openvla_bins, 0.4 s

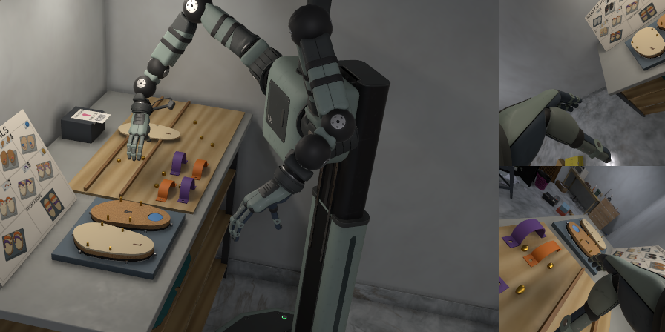R -326 -44 2013, -2 90 44, -11 43 -89, 81, tips 13 -29 92, 18 106 93, 3 107 94, -11 108 91. L 14 128 1347, -9 87 49, 94 -9 33, 81, tips 13 10 103, 18 -89 104, 3 -90 105, -11 -90 102. Base. Camera 1051, 9 -87 -48

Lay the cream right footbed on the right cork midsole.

128 89 209 128 128 128 255 128 128 128 128 128 128 128 128 128 128 128 128 128 128 128 128 128 128 255 128 128 128 128 128 128 128 128 128 128 128 128 128 128 128
